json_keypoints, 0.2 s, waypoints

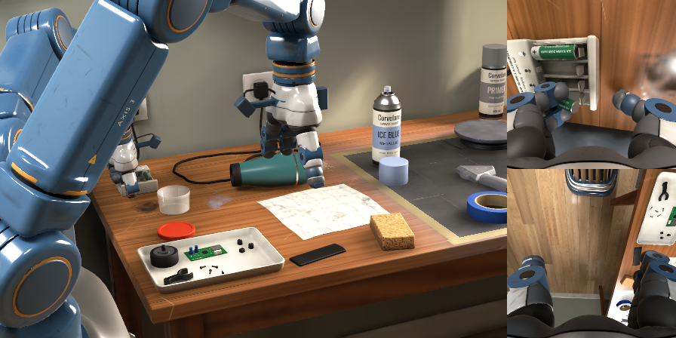R 446 19 295, 0 0 -100, 0 100 0, 115, tips 0 -72 116, 15 70 117, -15 70 117. L 323 711 29, 10 19 -98, 3 -98 -18, 50, tips 0 37 109, 15 -35 110, -15 -35 109. Camera 5 -1050 712, 31 88 -35, 94 -34 -3
{"right": {"points": [446.4, 18.6, 415.0, 446.4, -48.6, 294.9, 446.4, 86.0, 295.0], "thumb": [0.0, -71.6, 115.8], "index": [15.3, 70.4, 117.4], "middle": [-15.3, 70.4, 117.4]}, "left": {"points": [310.9, 688.2, 146.4, 323.8, 676.4, 22.7, 321.9, 744.7, 35.5], "thumb": [0.0, 36.8, 108.8], "index": [15.1, -35.5, 110.1], "middle": [-15.5, -35.1, 109.2]}}

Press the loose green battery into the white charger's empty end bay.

{"right": {"points": [447.3, 19.6, 414.9, 447.2, -47.7, 295.0, 447.2, 86.9, 294.9]}, "left": {"points": [314.1, 688.2, 140.3, 326.7, 674.9, 16.7, 324.9, 743.9, 28.9], "thumb": [0.0, 37.0, 108.9], "index": [10.5, -35.5, 110.1], "middle": [-11.5, -36.1, 111.2]}}
